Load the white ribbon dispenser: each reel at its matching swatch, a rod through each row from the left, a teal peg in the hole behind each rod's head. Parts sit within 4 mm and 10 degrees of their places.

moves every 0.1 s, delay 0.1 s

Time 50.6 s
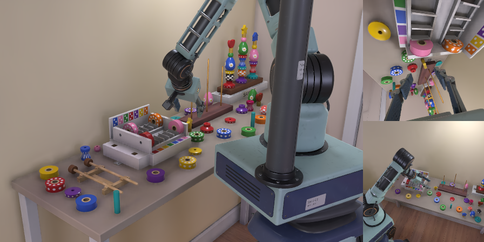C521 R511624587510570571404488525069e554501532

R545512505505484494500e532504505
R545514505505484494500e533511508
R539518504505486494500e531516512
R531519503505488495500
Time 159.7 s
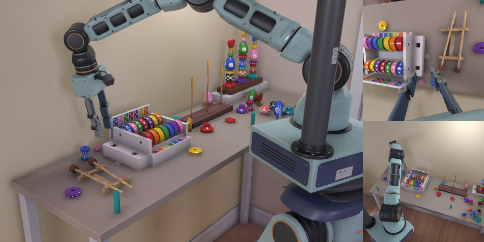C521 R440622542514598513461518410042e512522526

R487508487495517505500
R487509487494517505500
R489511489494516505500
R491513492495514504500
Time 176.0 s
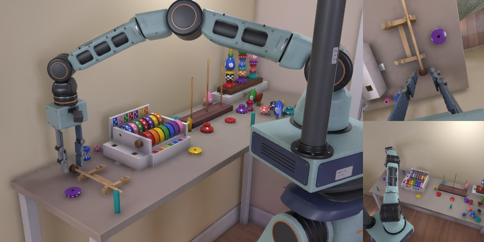C521 R421641522500600500436500423042e503539518

R500501500500500501471
hold
hold
hold
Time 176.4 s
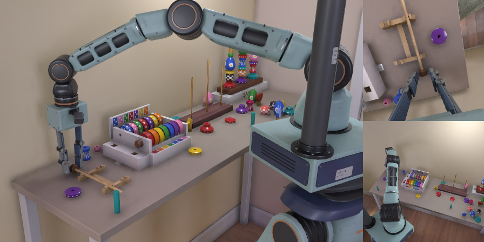C521 R421642522499600500436499423030e503539518

hold
hold
hold
hold
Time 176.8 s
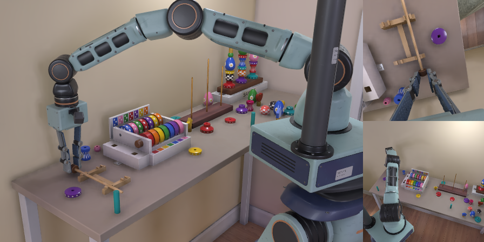C521 R421642522499600500436499423023e503539519

R500493500
R500487500500499499500
R500487499500495499500
R499491498500491500500
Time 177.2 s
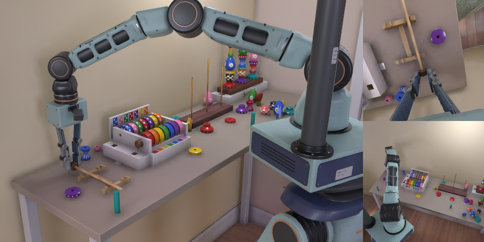C521 R421638522500600500438499422023e503537518

R498492498500487500500
R497492497500484500500
R497494497500483500500e500503503
R497494496500482500500
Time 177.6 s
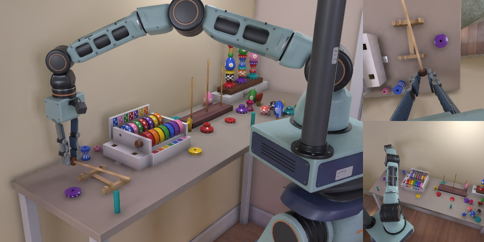C521 R420635520499600500456500410023e504537519

R497494496500482500500
R496494496500483500500
R497495496500483500500
R497495495500482500500
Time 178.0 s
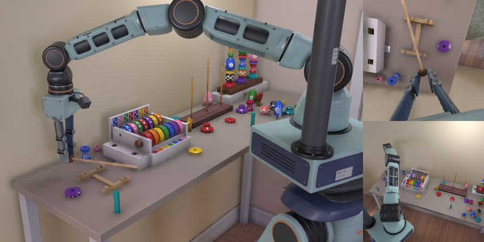C521 R418632519499600500478500402023e503537519

R497494495500483500500
R496494495500483500500
R497495496500482500500
R497495496500482500500
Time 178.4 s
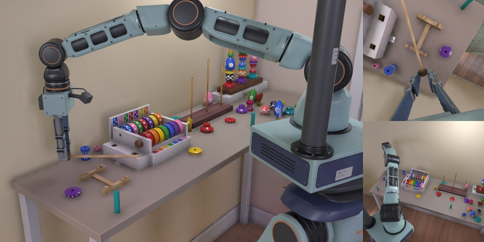C521 R417629517499600500509500400023e503538518

R496494495500483500500
R497494495500483500500
R497495495500482500500
R497495495500482500500
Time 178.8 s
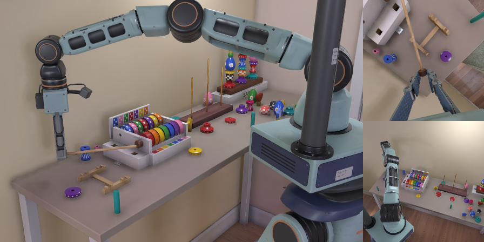C521 R416627515499600500535500406023e502539516

R497498495500483500500
R498501497500484500500
R500505500500484500500
R502506501500483500500
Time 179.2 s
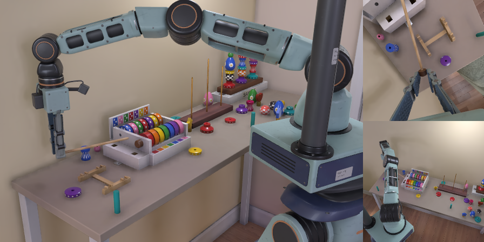C521 R415626513499600499556500417023e502541515

R503506502500484500500
R502505502500487500500
R502504502500491500500
R502504501500495500500
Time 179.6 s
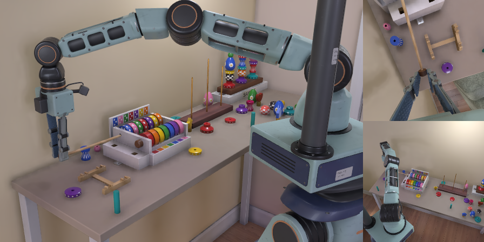C521 R416629514499600499574500432023e502541517

R501502501
R500501501500499500500
hold
hold
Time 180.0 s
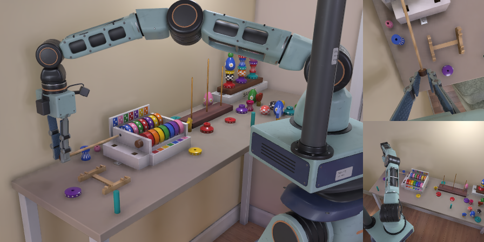C521 R416630514499600499577500436023e502541518

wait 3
R501500501
R503500502
R504500503
R505500504
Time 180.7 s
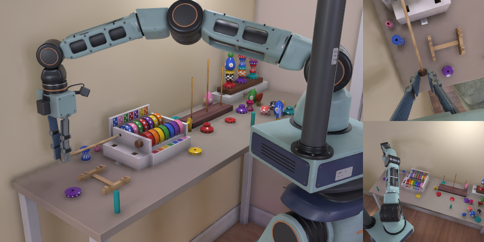C521 R416630514499600499577500436023e503540519

R504500504
R504500504
R503500505
R503500504
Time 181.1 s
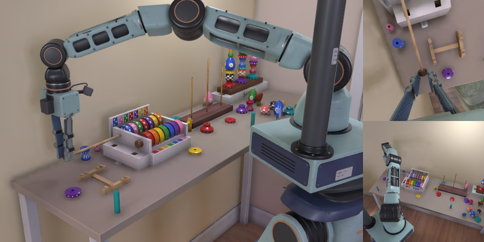C521 R418630517499600499577500436023e504537521

R502500502
hold
hold
R503500503
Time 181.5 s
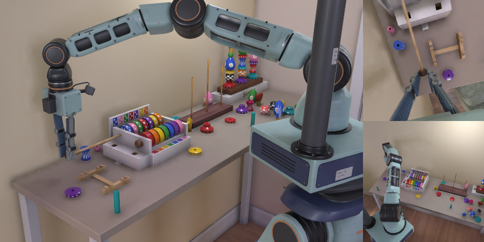C521 R419630517499600499577500436023e504537522

R507500508
R512500515
R517500520e512487520
R521500523
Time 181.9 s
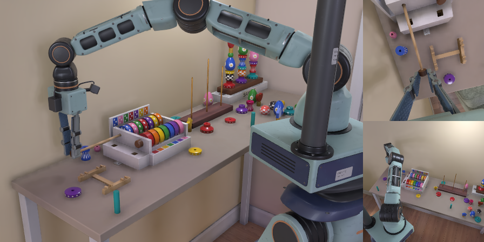C521 R423630522499600500577500436023e506534525

R522499525
R522500526
R522500526
R522500526
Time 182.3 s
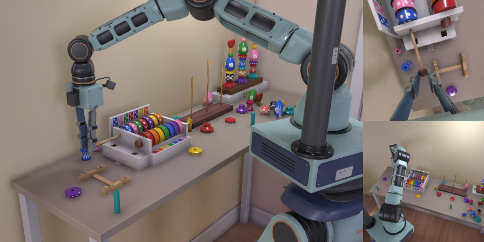C521 R432630533499600499577500436023e513527534

R522500525
R521500524
R519500522
R513499516
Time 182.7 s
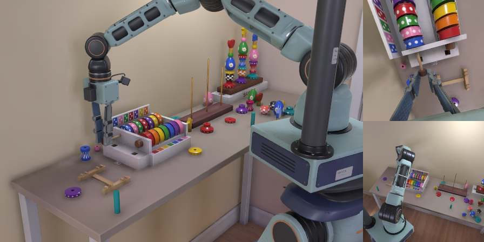C521 R441630544499600499577500436023e520522541

R508500509501499499500
R503500504
R502500501
R501500500
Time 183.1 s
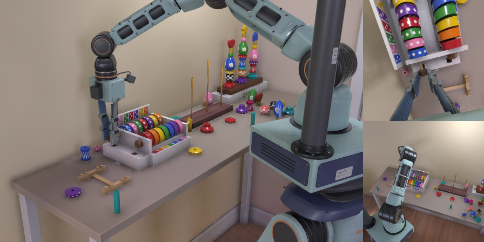C521 R444630548500600500578500437023e523521543

hold
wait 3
R500500501
R501500502
R502500503
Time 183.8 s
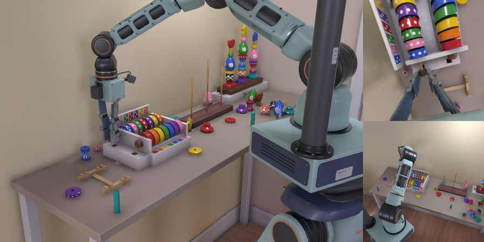C521 R445630549500600500578500437023e523520544

R503500503499500501500
R504500504
R504500505500500500500
R504500505
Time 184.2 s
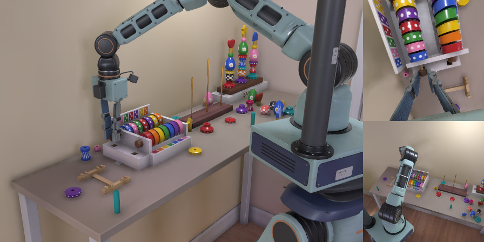C521 R446630550499600499577500437023e525520545

R503500504
R504499504
R504500504
R504500505
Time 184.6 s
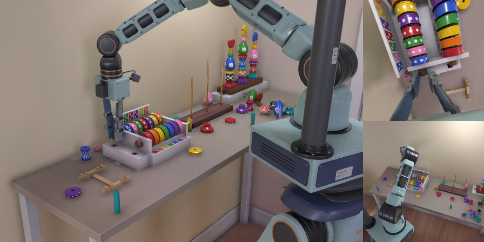C521 R448630552499600500578500437023e526519545

R504500505
R503500504
R502500502
hold
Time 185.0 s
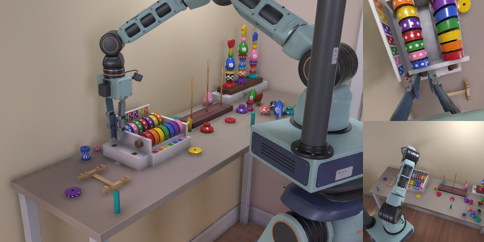C521 R449630554499600499578500437023e527519547

hold
R500500501500500500510
R500499500500500500509
R499492499
R499484498
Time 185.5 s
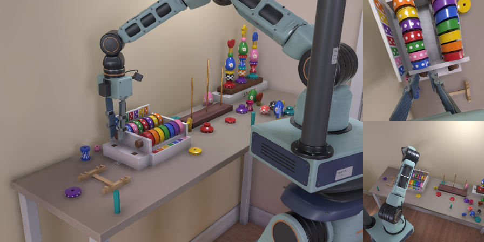C521 R449630554499600499577500437032e527518546

R502476499
R508472502
R524476510e524479505
R539484519e533477510
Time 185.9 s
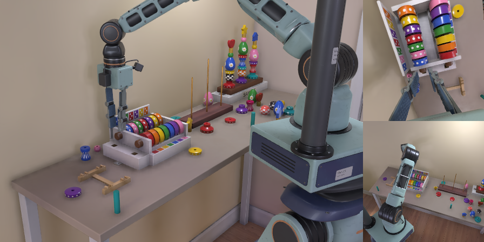C521 R450621554499600500578501437032e530513545

R547493524e536478510
R549498523e536481509
R549501523
R550501525
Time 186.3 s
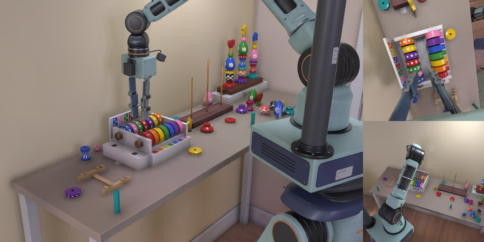C521 R472616565498600500578501437032e550501550

R549502525
R548502524
R549502524
R549502524
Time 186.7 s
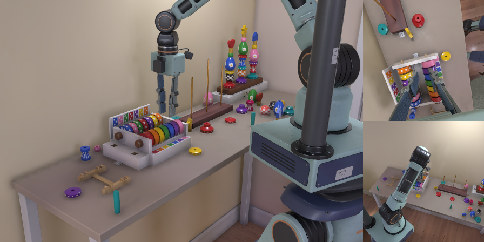C521 R491617575498600500578501437032e560497552

R548502524
R549502524
R548502524
R549502524500501499500
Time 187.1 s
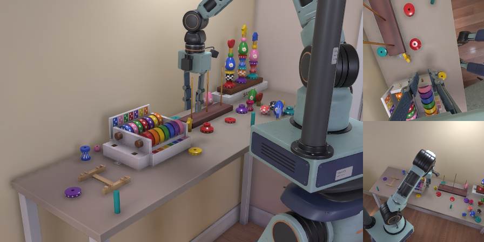C521 R515618588498600500578501437032e577493553

R550502525
R548501525
R548502524
R549503524e528504502
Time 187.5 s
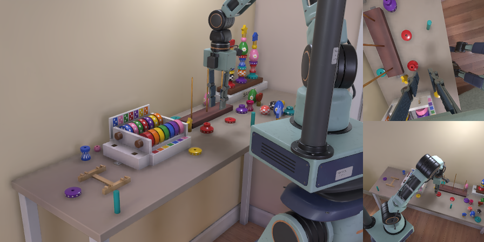C521 R536619599499600500577501436032e589493553

R549504524e528506504
R548506524
R542511521
R535515518
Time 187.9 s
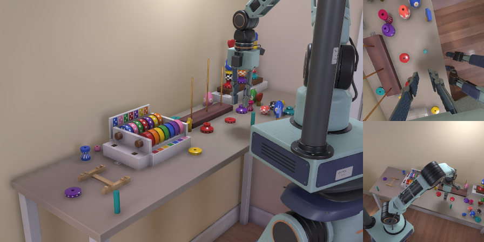C521 R555621609499600500577501436032e598495555

R522515511
R509511505
R502507501
R501504500
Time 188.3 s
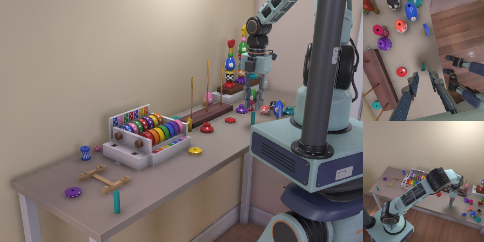C521 R565627614499600500577501436032e603500559

hold
hold
hold
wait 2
R500505500
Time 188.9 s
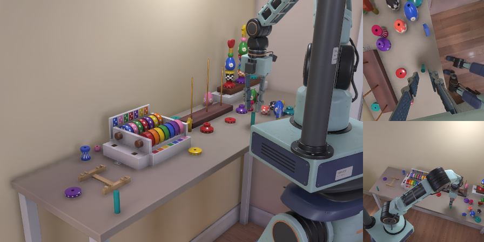C521 R565628614499600500577500436032e603500559

R500510500
R500514501
R500514501
R500511500
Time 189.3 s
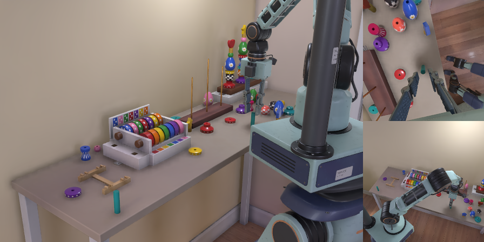C521 R565631614499600500577500436032e602502561

R500507500501500500475
R500503500
R500502500500500500500
hold
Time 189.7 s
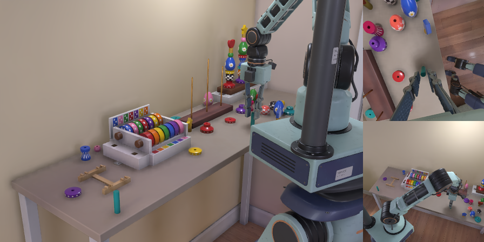C521 R565635614499600501577501436015e602504562

hold
R500493499
R498485498
R489475492
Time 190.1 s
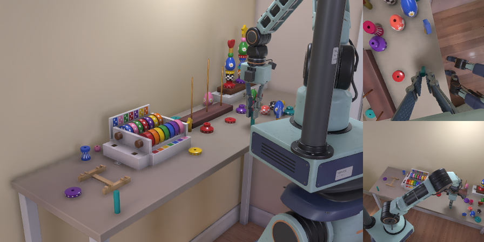C521 R565634614499600500577501436014e602503562

R478471484
R469473477
R463478473
R460484471
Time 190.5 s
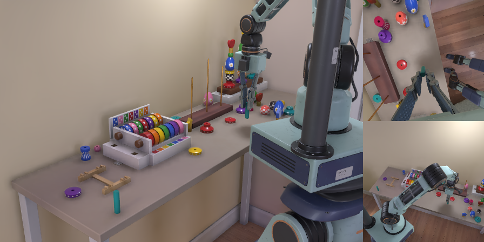C521 R557622608499600501577501436014e598495554

R459488469
R459491469
R458492469
R458494469
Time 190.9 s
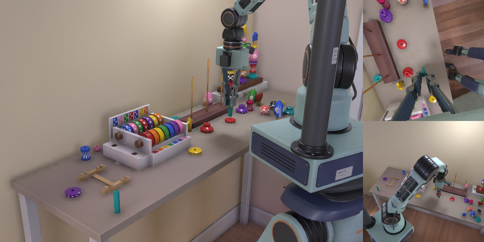C521 R537616592500600501577501436014e586488547

R458494469
R458495469
R457495469
R458495470
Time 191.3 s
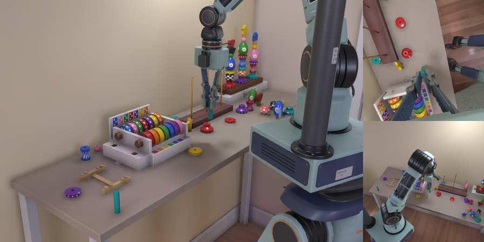C521 R521614580500600500577501436014e579487545

R458495469e480503499
R458495469
R458495469
R457495469
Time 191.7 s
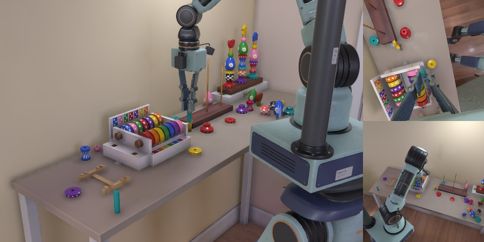C521 R503612565500600500577500436014e569488543

R458495469
R458495469
R458496469
R458498469
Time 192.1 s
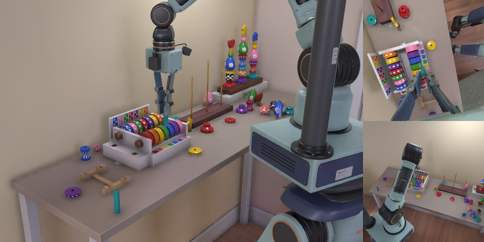C521 R482609549500600500577500436014e554492540

R458501470
R464507474
R471515479
R484524488
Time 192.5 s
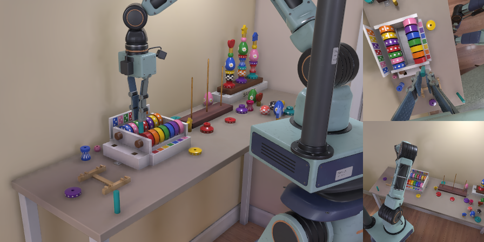C521 R467610538500600500577500436014e543496539

R495529497
R500524502
R501515502
R501507500
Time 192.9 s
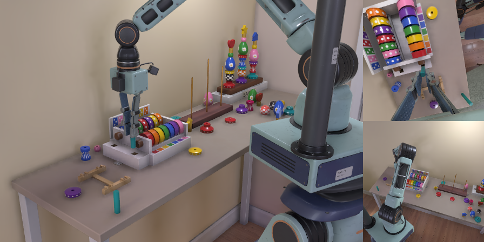C521 R463621535499600500577500436014e536502539

R500503500
hold
hold
R500500500
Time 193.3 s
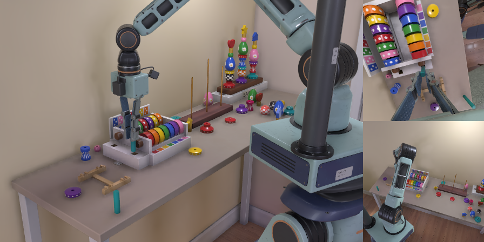C521 R463623535499600500577500436014e535503540

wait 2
R501501500
R502503501
R502505502
R502505502
R501505501
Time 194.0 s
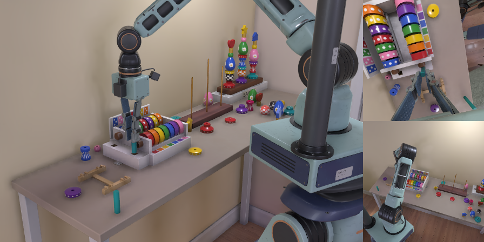C521 R463625535499600500577500436014e535503540

R500506500
R500506500
R500506500
R501507500
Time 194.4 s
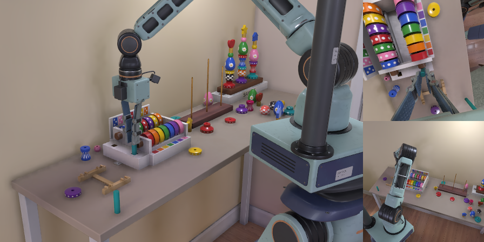C521 R463627536499600500577501436014e535504541

R501508500
R501508500
R500509500
R500509500
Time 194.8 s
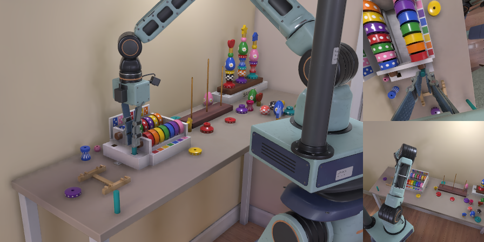C521 R463629536499600500577501436014e534505541

R500507500
hold
hold
R501503500500500500500
R500500500500500500510
